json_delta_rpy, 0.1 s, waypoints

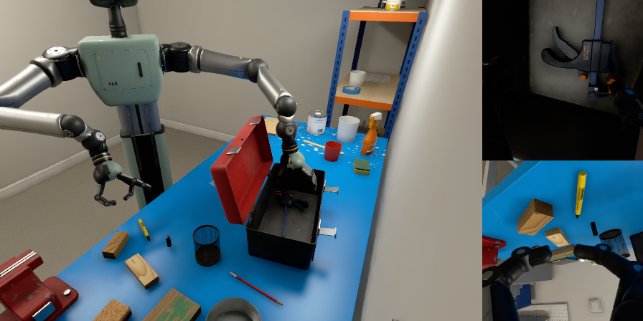R 560 -54 111, 58 25 -78, -29 95 9, 23, tips 0 -21 129, 23 102 129, 0 19 130, -23 103 129. L 607 586 79, 27 15 -95, -52 -81 -28, 116, tips 0 68 145, 23 -66 147, 0 -66 147, -23 -66 147. Camera 1376 138 714, -82 24 -51, 28 96 0

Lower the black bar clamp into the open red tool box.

{"right": {"position": {"x": 0.0, "y": -1.1, "z": -0.1}, "thumb": {"thumb_x": 0.0, "thumb_y": -0.4, "thumb_z": 0.0}, "index": {"index_x": 0.0, "index_y": 0.3, "index_z": -0.2}, "middle": {"middle_x": 0.0, "middle_y": 0.0, "middle_z": 0.1}, "ring": {"ring_x": 0.0, "ring_y": 0.4, "ring_z": -0.7}}, "left": {"position": {"x": -0.6, "y": 1.8, "z": 0.8}, "rotation": {"roll": -0.3, "pitch": -0.2, "yaw": 0.1}, "grip": 0.93, "thumb": {"thumb_x": 0.0, "thumb_y": 0.5, "thumb_z": 0.1}, "index": {"index_x": 0.0, "index_y": -0.4, "index_z": -0.1}, "middle": {"middle_x": 0.0, "middle_y": -0.6, "middle_z": -0.2}, "ring": {"ring_x": 0.0, "ring_y": -0.1, "ring_z": -0.1}}}
